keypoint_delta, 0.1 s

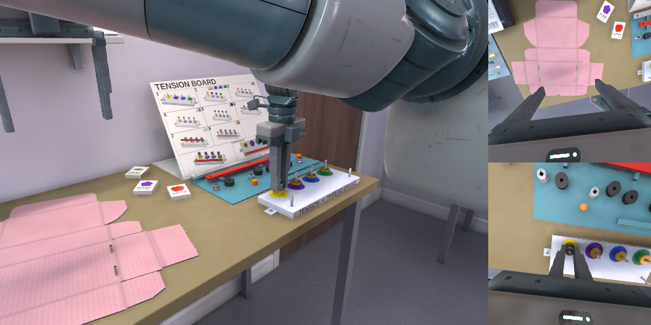R 89 336 743, 0 100 1, 73 -1 68, 19. L -293 109 501, 0 100 0, 80 0 60, 128. Base. Camera 380, 0 35 94, 100 0 0

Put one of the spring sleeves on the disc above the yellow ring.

R500501500493500493507500506 L500500500500500500500500500 B500500500
